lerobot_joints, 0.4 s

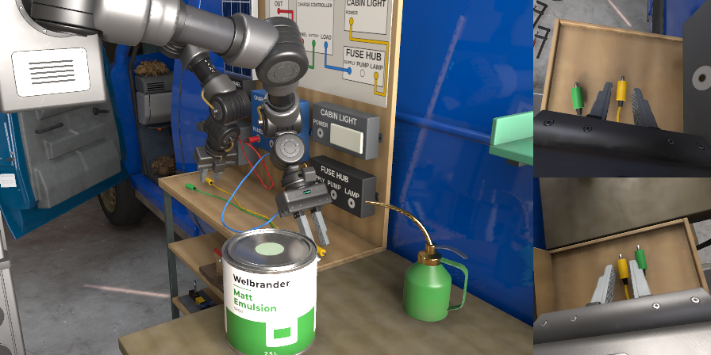R joints 77 4 -135 67 -76 -8 71, 518 -286 864, 0 -57 -82, -100 0 0, 24. L joints 78 -5 -140 68 -74 -5 74, 516 232 864, 7 57 -82, 99 -12 0, 31. Torso joints 889. Base. Camera -139 -1157 1387, 49 81 -33, 85 -52 -1
{"right_j1.pos": 77.0, "right_j2.pos": 3.5, "right_j3.pos": -134.6, "right_j4.pos": 66.7, "right_j5.pos": -76.0, "right_j6.pos": -7.8, "right_j7.pos": 71.4, "right_grip.pos": 22, "left_j1.pos": 78.0, "left_j2.pos": -4.9, "left_j3.pos": -140.4, "left_j4.pos": 67.7, "left_j5.pos": -73.6, "left_j6.pos": -5.0, "left_j7.pos": 73.7, "left_grip.pos": 29, "t1.pos": 888.8, "forward.pos": 0.0, "left.pos": 0.0, "turn_left.pos": 0.0}

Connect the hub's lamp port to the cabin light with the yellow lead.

{"right_j1.pos": 75.8, "right_j2.pos": 3.0, "right_j3.pos": -135.1, "right_j4.pos": 64.6, "right_j5.pos": -75.0, "right_j6.pos": -7.9, "right_j7.pos": 70.4, "right_grip.pos": 22, "left_j1.pos": 76.4, "left_j2.pos": -5.1, "left_j3.pos": -140.1, "left_j4.pos": 64.8, "left_j5.pos": -73.5, "left_j6.pos": -5.7, "left_j7.pos": 72.0, "left_grip.pos": 29, "t1.pos": 890.3, "forward.pos": 0.2, "left.pos": 0.0, "turn_left.pos": 0.0}
